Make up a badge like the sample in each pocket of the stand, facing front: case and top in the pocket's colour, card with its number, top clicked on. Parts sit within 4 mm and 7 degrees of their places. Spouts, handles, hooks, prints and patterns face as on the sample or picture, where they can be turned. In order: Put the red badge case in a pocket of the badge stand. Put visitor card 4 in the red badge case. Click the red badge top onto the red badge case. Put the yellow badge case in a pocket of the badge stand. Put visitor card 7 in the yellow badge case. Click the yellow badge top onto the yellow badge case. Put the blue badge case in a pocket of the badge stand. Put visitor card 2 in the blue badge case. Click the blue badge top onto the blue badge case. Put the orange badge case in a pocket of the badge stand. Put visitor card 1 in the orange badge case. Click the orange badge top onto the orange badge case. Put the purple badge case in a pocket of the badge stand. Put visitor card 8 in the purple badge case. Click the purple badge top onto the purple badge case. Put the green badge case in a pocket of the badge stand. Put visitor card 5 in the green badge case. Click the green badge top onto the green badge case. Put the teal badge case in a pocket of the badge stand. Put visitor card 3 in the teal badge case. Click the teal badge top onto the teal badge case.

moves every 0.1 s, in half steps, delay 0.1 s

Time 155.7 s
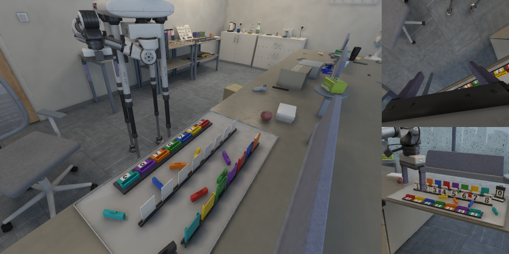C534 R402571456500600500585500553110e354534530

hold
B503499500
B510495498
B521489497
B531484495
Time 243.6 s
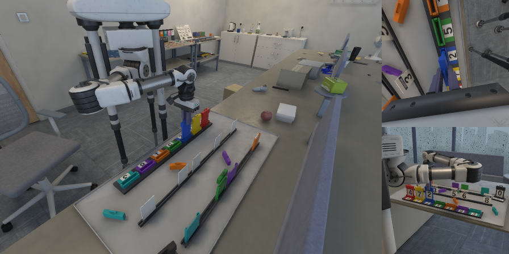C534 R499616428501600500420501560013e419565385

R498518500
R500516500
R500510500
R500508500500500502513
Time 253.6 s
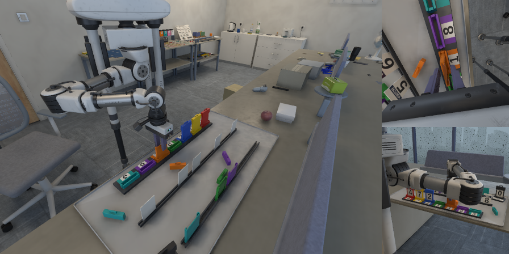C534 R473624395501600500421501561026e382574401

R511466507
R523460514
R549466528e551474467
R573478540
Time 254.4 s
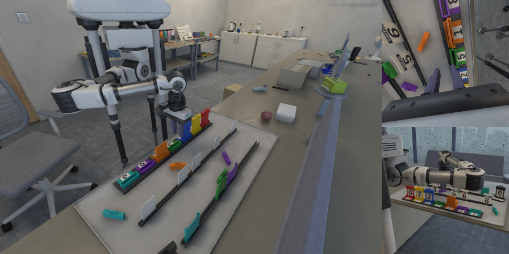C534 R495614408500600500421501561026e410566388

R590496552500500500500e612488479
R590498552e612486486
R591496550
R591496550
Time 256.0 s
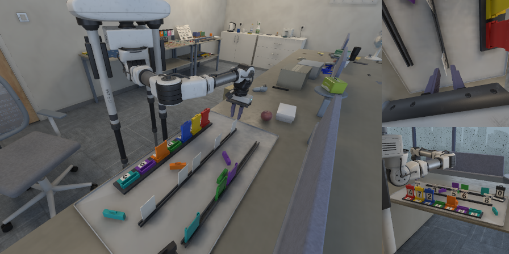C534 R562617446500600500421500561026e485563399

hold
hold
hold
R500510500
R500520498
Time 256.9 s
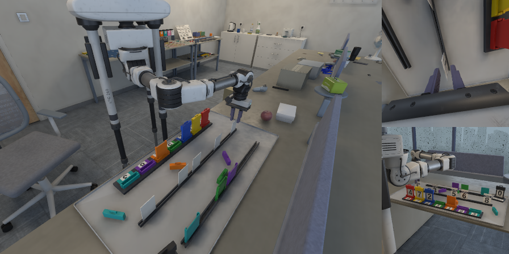C534 R562622446500600500421500561026e484566399

hold
hold
R500500500
hold
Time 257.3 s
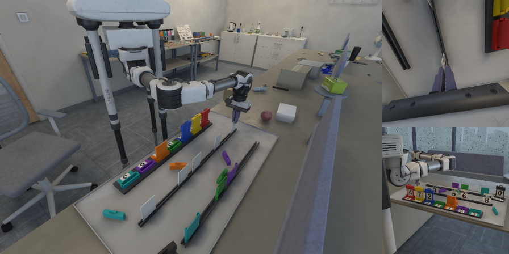C534 R562623446500600500421500561001e485566399

hold
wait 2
R500488500
R499474498
R491458494e493472496
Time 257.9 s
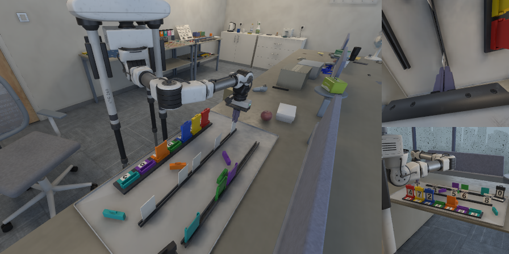C534 R562620446500600500421500561001e484565399

R480448487
R455444475
R430450459
R417460452e417478462
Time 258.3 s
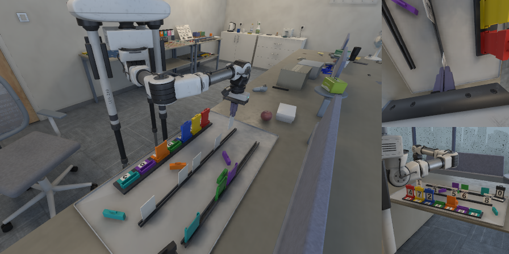C534 R552609441501600500421500561001e475560394

R413466451
R411470450
R410474448
R410478448e400494480
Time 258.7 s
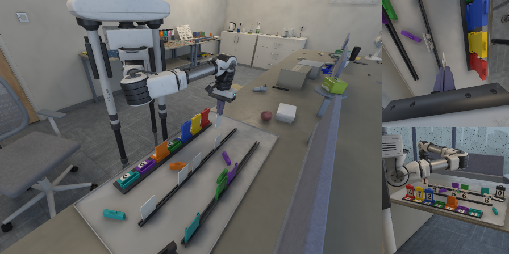C534 R533602429501600500421501561001e454558387

R410480448e395496485
R410482448e388480494
R408484447e384470503
R408484447e385482510
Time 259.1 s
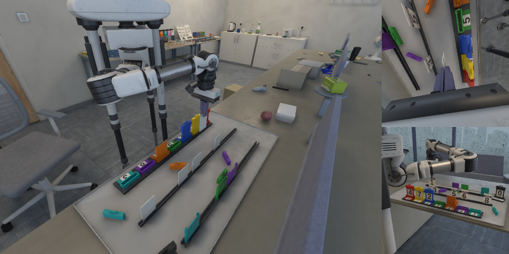C534 R513598418500600500421501561001e430554385

R410486448e390500515
R410488448502500500500e387488527
R408490447e388476537
R408492447e394490541
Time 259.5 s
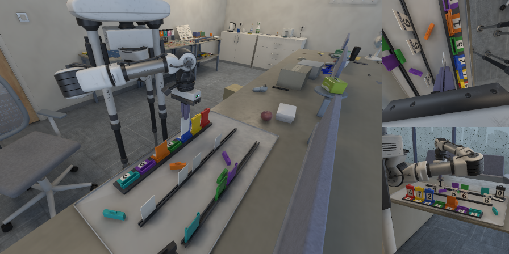C534 R493596406501600500421500561001e405551391

R409494450e404512541
R419500452e416508542
R432504459e430484545
R457512475e456486531
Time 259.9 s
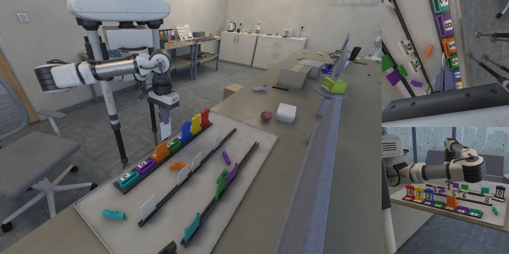C534 R475595396500600500421500561001e386551400

R482518490e483500512
R497514497e495500503
hold
hold
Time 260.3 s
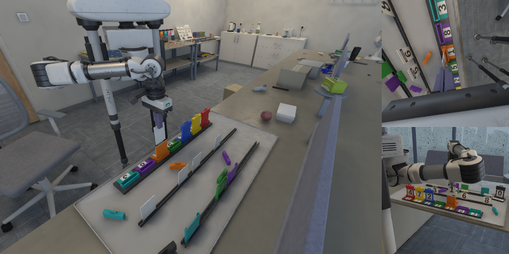C534 R473598395500600500421500561001e383551402

hold
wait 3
R500506500
R500510500
R500510500
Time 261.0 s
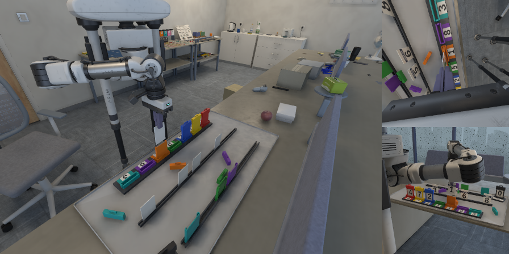C534 R473599395500600500421500561001e383552402

R500510500
R500514502
R500520502
R500532500
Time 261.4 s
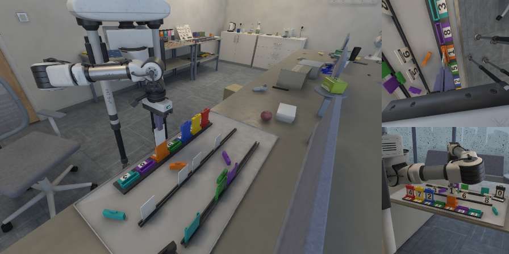C534 R473602395500600500421500561001e383554402

R500544500
R500554500
R500560500e496526499
R500554500
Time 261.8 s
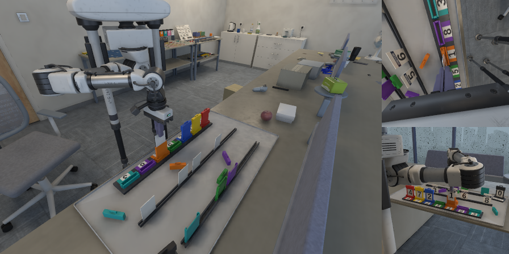C534 R473612395500600500421500561001e383559401

R500542500
R500524500
hold
R500502500498500500500
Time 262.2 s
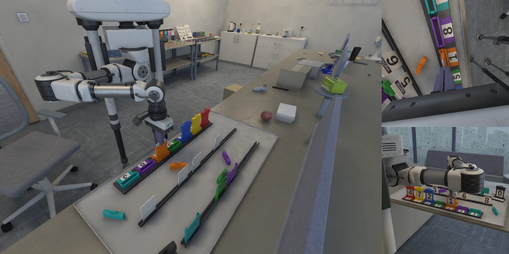C534 R473619395500600500421500561001e383562401

hold
hold
R500500500500500500525
hold
hold
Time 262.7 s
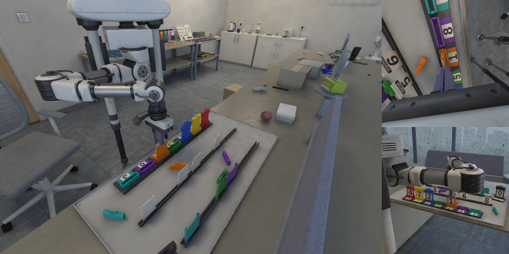C534 R473619395500600500421500561001e383562401

hold
hold
hold
hold
R500490500
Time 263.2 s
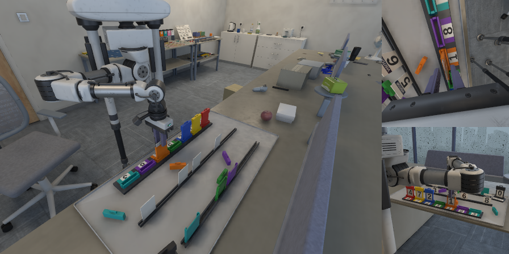C534 R473619395500600500421500561026e383562401

R502480499
R511472490500508500500
R523472483500516500500
R530482478500524500500
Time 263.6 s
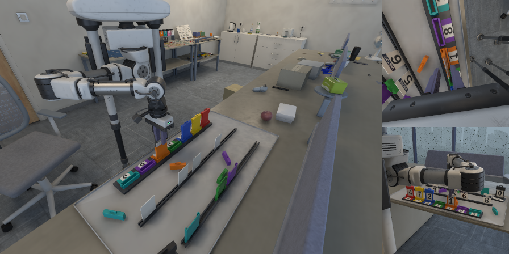C534 R475614394500600500423501564026e385560399

R530496476500530500500e529488482
R528504478500534500500e528488484
R527508480500536500500
R527512480500536500500
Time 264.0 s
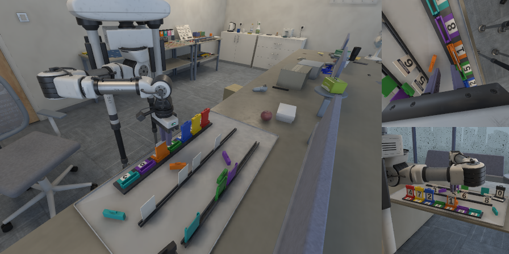C534 R481614389500600500440500580026e392558396

R527514480500534500500
R527518482500534500500
R525522483500534500500e521502489
R520526484500534500500
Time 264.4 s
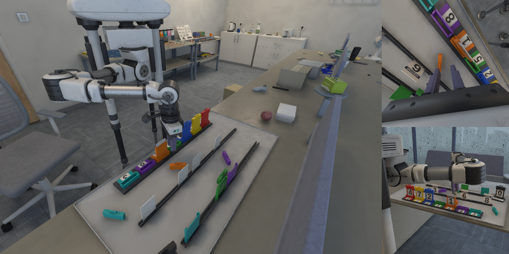C534 R487617385500600500463500593026e397559393

R518530486500534500500
R515540489500528500500
R512548493500518500500
R507540496500510500500
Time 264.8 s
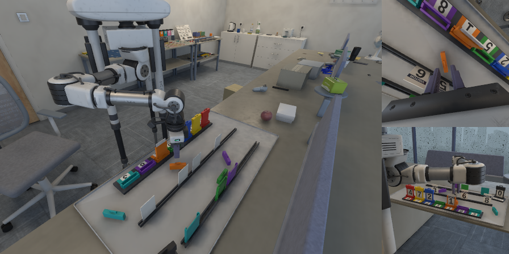C534 R491625382500600501485499599026e401563391

R502528499
R500514500
hold
hold
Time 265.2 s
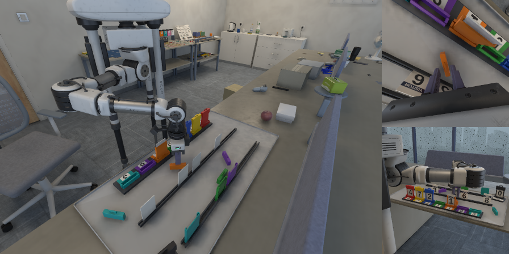C534 R492630382500600501488499599026e402565391

hold
R500500500
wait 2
R500510500e500494500
R500520500e502502499
R500528500
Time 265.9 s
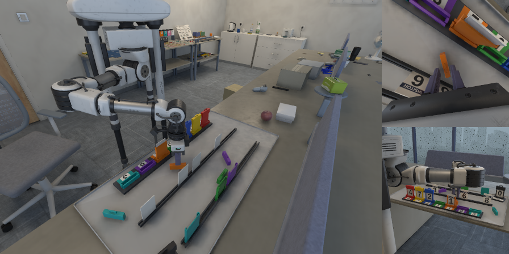C534 R491632382500600501488499599026e402565390

R500534500
R500532500
R500524500498498500474
R500514500
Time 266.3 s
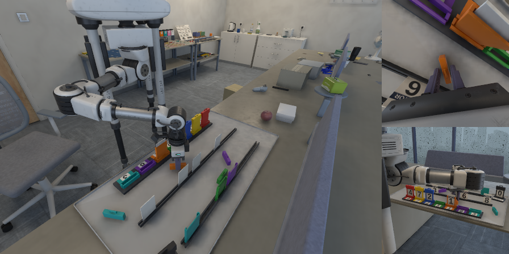C534 R491639382500600500487500599026e402569390

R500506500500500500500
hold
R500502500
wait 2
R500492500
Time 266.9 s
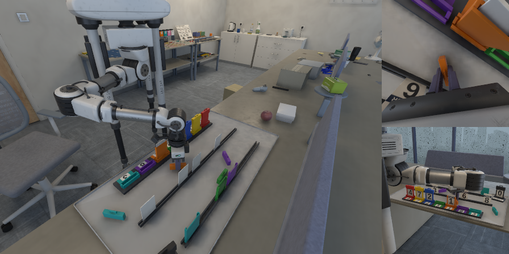C534 R491639382500600500487500599013e402569390

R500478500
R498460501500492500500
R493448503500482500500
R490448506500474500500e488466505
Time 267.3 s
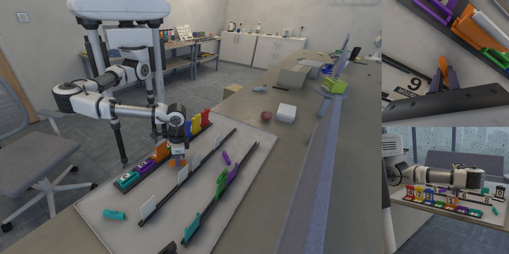C534 R491631382500600500481500598014e401566391

R489454510500468500500
R487458513500466500500
R482460514500466500500
R480464514500466500500
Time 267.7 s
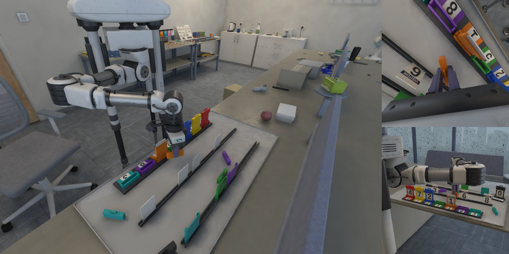C534 R488622385500600500457501590013e397561393

R480464516502464500500
R477466517502464500500e479484511
R475468521500466500500e474484514
R474470523500466500500e472486516
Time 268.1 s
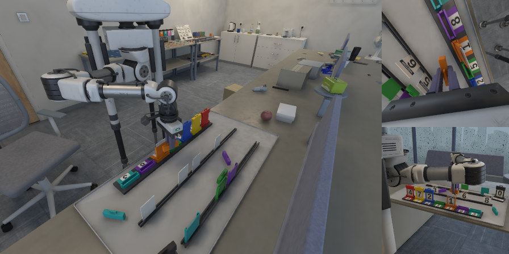C534 R483614388500600500435500576013e392557395

R472472524500466500500e471490518
R464474529500476500500e466490523
R460480532500486500500e463492526
R472498522502492500500
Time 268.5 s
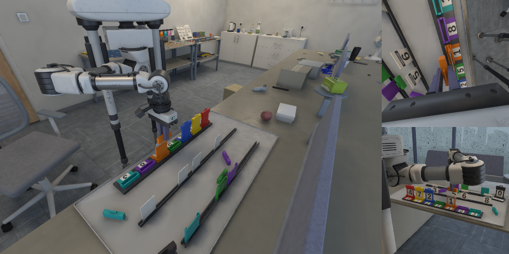C534 R475609395500600499422501562013e385555400

R490514508
R500514502
hold
hold
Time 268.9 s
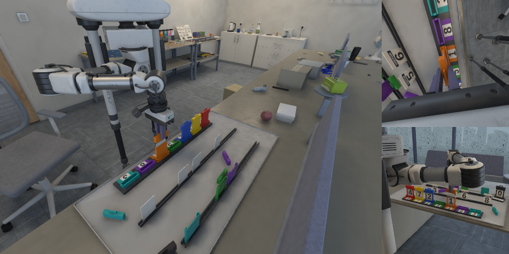C534 R474611396500600500421500561013e384557401

hold
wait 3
R497508497
R495516495499500498500
R495520497
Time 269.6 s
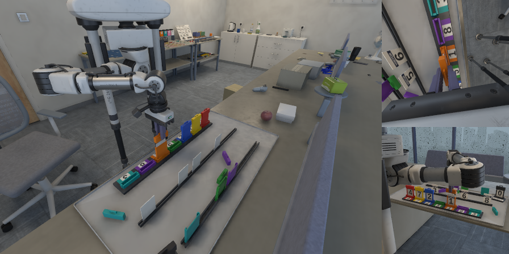C534 R473612395500600500421500561013e383558401

R499522498
R500524500
R500526500
R500524500
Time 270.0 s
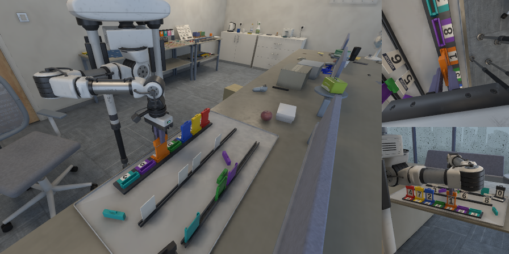C534 R473617395501600500421501561013e382561401

R500524500
R500526500
R500532500
R500532500
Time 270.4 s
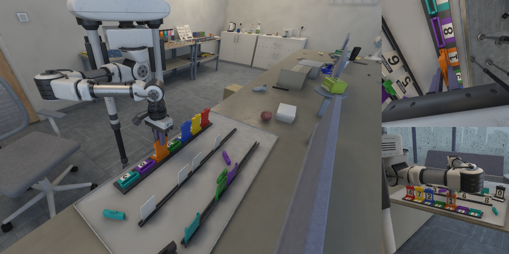C534 R473619395501600499421502561013e382562401

R500528500
R500514500e502496500
R500496500e502490500
R500484500e502490500
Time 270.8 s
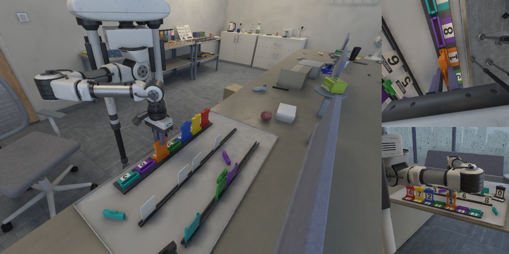C534 R473619395501600499421501561013e382561401

R500474500
R500480502
R502490500
hold
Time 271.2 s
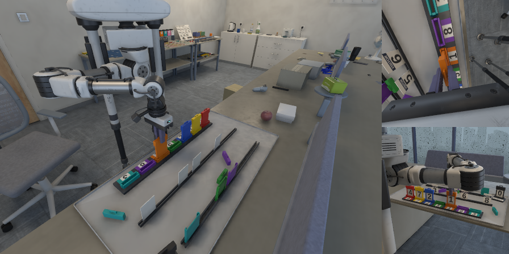C534 R473615395501600500421501561013e382559402

R500498500
hold
hold
hold
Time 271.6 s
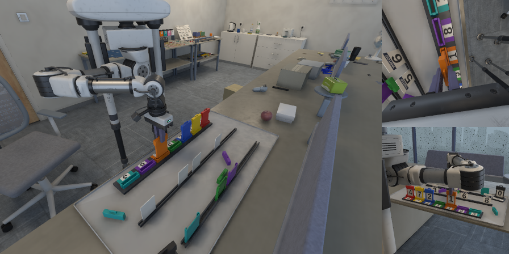C534 R473615395501600500421501561013e382559402

hold
R500508500
R499516498
R499518498
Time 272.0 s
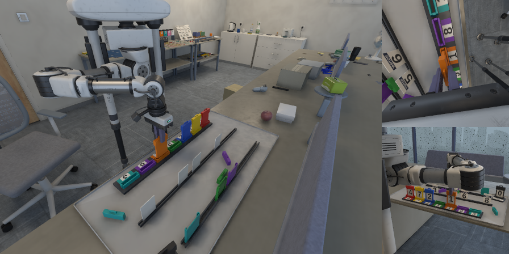C534 R473616395501600500421501561013e382560402

R500516500
R500512500
R500508500500500500513
hold
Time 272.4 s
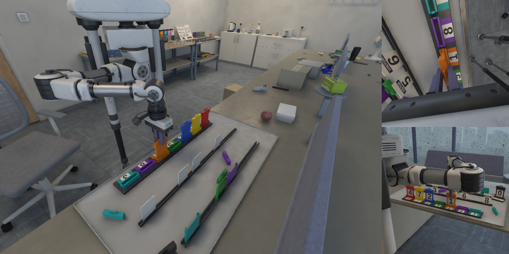C534 R473619395501600500421501561013e382561401

hold
hold
hold
hold
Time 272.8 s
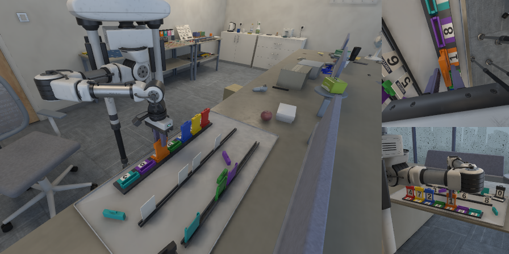C534 R473619395501600500421501561026e382562401

R500488500
R500474500
R502458499
R509450496e514472495
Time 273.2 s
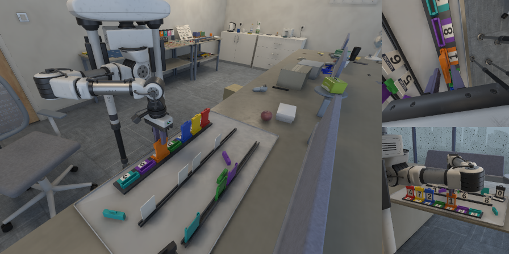C534 R473614395501600500421501561026e382559401

R539456484e536470478
R568468473e569474461
R589484464e587486453
R596494461e597490455
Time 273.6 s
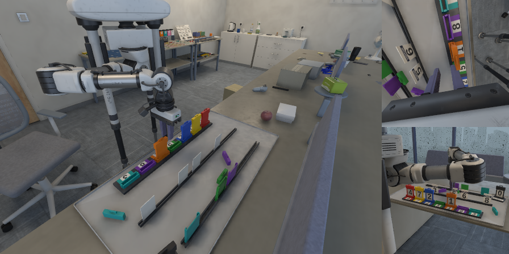C534 R486607390501600500421501561026e395554394

R599500462
R600506460500500502500
R600510460
R600512460e599504480
